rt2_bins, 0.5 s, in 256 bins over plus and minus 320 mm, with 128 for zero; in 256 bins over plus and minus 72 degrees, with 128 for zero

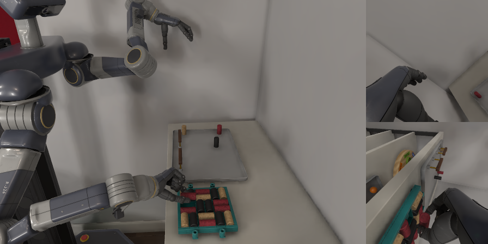R 488 -233 918, 82 -1 -58, 1 100 1, 9, tips 15 29 124, 15 62 126, 7 45 65, -10 42 58, -22 41 52. L 490 303 1288, 31 8 -95, -95 12 -30, 96, tips 15 12 123, 21 -106 124, 4 -106 125, -13 -107 122, -28 -104 102. Base. Camera 464 -827 1471, 3 89 -45, 100 -5 -2

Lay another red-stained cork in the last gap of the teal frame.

0 128 129 125 128 127 129 255 128 127 128 128 129 128 128 128 128 128 128 128 128 128 128 128 128 128 128 128 128 0 128 128 128 128 128 128 128 128 128 128 128 128 128 128 128 128 128 128
